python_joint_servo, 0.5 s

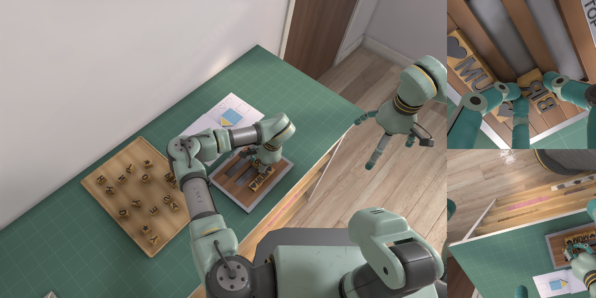R joints 111 40 -82 110 -115 131 116, 423 -182 306, 0 0 -100, 0 100 0, 142, tips 0 -82 147, 71 41 147, -71 41 147. L joints 78 24 -88 98 -144 115 84, 505 102 38, 7 10 -99, 67 74 12, 19, tips 0 34 147, 7 -5 147, -8 -5 147. Torso joints 380. Base. Camera -81 235 1046, 54 0 -84, 1 -100 1
right.servo_j([1.941, 0.700, -1.431, 1.919, -2.000, 2.289, 2.028])
right.gripper.move(0.142)
right.move_thumb(0.000, -0.082, 0.147)
right.move_index(0.071, 0.041, 0.147)
right.move_middle(-0.071, 0.041, 0.147)
left.servo_j([1.369, 0.416, -1.534, 1.709, -2.517, 1.999, 1.464])
left.gripper.move(0.019)
left.move_thumb(0.000, 0.034, 0.147)
left.move_index(0.007, -0.005, 0.147)
left.move_middle(-0.008, -0.005, 0.147)
torso.move(0.380)
base.move(0.000, 0.000, 0.000)

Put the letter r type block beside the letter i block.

left.servo_j([1.335, 0.434, -1.482, 1.650, -2.447, 1.957, 1.403])
left.gripper.move(0.004)
left.move_thumb(0.000, 0.025, 0.145)
left.move_index(0.003, 0.000, 0.144)
left.move_middle(-0.004, 0.000, 0.144)
